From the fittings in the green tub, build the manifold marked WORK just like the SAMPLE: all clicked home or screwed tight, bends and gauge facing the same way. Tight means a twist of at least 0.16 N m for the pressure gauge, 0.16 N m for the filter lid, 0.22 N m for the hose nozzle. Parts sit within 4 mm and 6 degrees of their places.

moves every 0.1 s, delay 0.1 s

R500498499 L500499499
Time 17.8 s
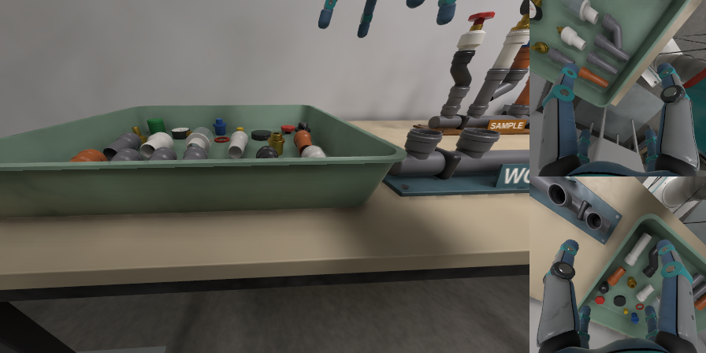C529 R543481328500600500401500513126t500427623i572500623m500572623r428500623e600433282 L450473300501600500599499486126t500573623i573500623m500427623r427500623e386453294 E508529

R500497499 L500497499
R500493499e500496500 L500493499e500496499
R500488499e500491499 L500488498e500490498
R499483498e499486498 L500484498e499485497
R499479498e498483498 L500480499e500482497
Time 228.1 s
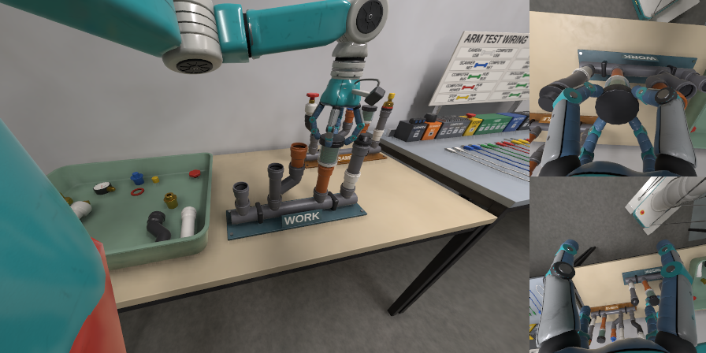C534 R593482289500600500427500568126t500427623i572500623m500572623r428500623e609437218 L546537355500600501444501417053t500534623i535500623m500468623r469500623e474489342 E543533

L498498497500555501500
L498498497499555501500
L498499497499555501500i486499496r513499496
L497499497500555501500i486499496r513499496
L497498498500555501500i487498497r513498496
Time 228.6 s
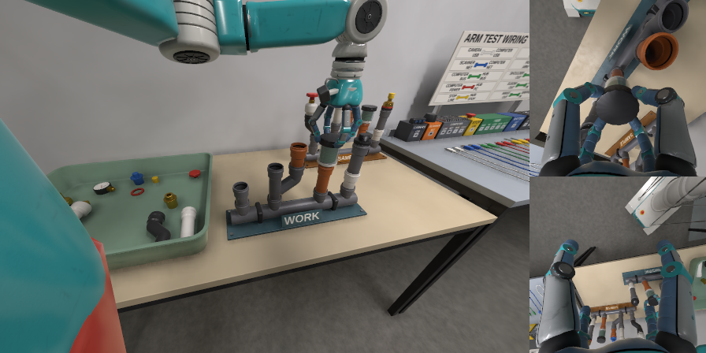C534 R593482289500600500427500568126t500427623i572500623m500572623r428500623e609437218 L546537354501600501400501505053t500534623i534500623m500468623r468500623e474486343 E543533

L497499498500555501500i487498497m499514496r513498496
L496499498500555501500i487498497m499514496r514498496
L496499498500555501500i487498497m499514496r514498496e498493502
L496499499500555501500i488498497m499514496r513498496
L496498499500555501500i488498497m499514496r513498496
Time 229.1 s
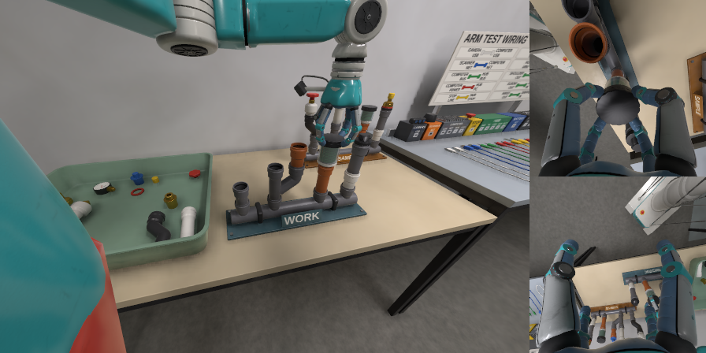C534 R593482289500600500427500568126t500427623i572500623m500572623r428500623e609437218 L546537354501600500452500588053t500534623i534500623m500468623r468500623e473484344 E543533

L496499500500555501500i488497497m499514496r514497496
L496499500500555501500i488497497m499513496r514497496
L496499500500554501500i488497497m498513496r514497496
L497499500500554501500i488497497m498513496r514497496
L497499500500555500500i488497497m498513497r514497496
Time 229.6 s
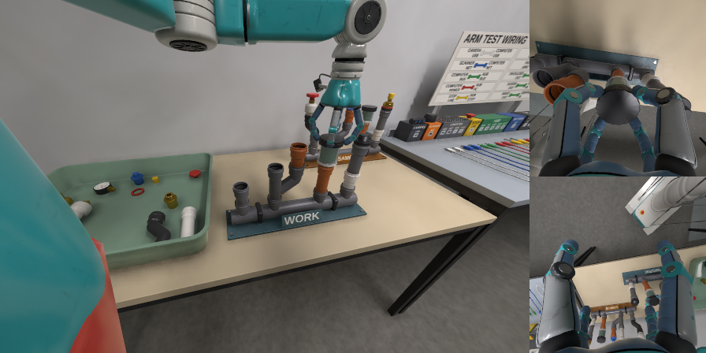C533 R593482289500600500427500568126t500427623i572500623m500572623r428500623e609437218 L546537354501600499550500586053t500535623i534500623m500469623r468500623e473482344 E543533

L497499500500555500500i487497497m498513497r514497496
L497499501500541501500i487497496m498513496r514497496e501494501
L498499501500519501500i487497496m498513496r513497496
Li487497496m498513496r513497496
Li487497497m498513496r513497496
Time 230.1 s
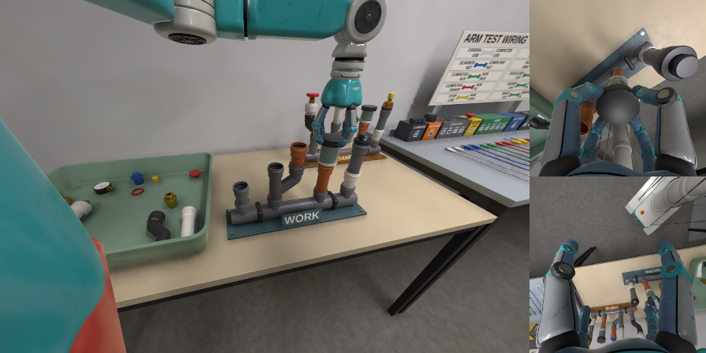C533 R593482289500600500427500568126t500427623i572500623m500572623r428500623e609437218 L546537354500600499594500535052t500535623i534500623m500469623r468500623e474480344 E543533

Li488498497m498512496r513498496
L498499500501499500500t500496499i494499499m499506499r506499499
Lt500501500i501500500m500500501r499500500
Lt500502500i501500500m500498500r498500500
Lt500503500i503500500m500497500r497500500
Lt500503500i504500500m500496500r497500500
